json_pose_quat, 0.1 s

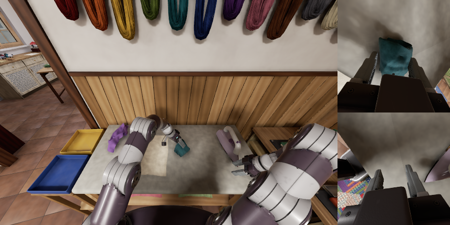R 349 -383 962, 23 45 -86, 89 -46 -1, 50. L 547 -82 920, -3 -52 -85, -74 -56 37, 68. Base. Camera 51 -2 1621, 77 0 -63, 0 -100 0
{"right": {"position": [0.349, -0.383, 0.962], "rotation": [0.139, -0.826, -0.499, -0.222], "gripper": 0.050}, "left": {"position": [0.547, -0.082, 0.920], "rotation": [0.253, 0.878, -0.395, 0.095], "gripper": 0.068}, "base": [0.000, 0.000, 0.000]}

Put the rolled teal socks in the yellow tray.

{"left": {"position": [0.545, -0.083, 0.932], "rotation": [0.218, 0.880, -0.403, 0.123]}}
